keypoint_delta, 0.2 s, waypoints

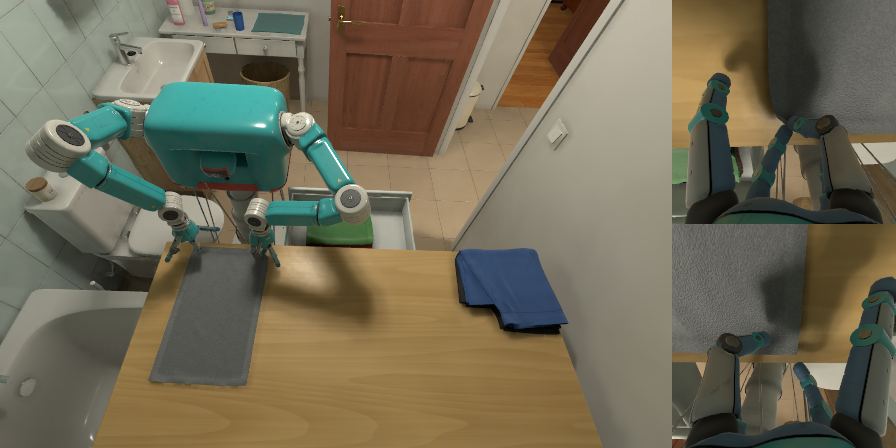R -451 1002 583, 4 100 -4, -68 5 73, 40, tips 0 -29 124, 96 0 108, 0 25 124, -94 0 110. L -209 1010 574, -4 100 -4, -72 -5 -69, 0, tips 0 15 122, 76 0 122, 0 4 121, -75 0 122. Base. Camera 1881, 4 82 57, 100 -4 0

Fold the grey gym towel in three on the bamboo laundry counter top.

R500501500514498486486500515t500492499i500500500m500512499r498500498 L500503500500501500500501500t500475483i500500500m500530467r500500500 B500500500
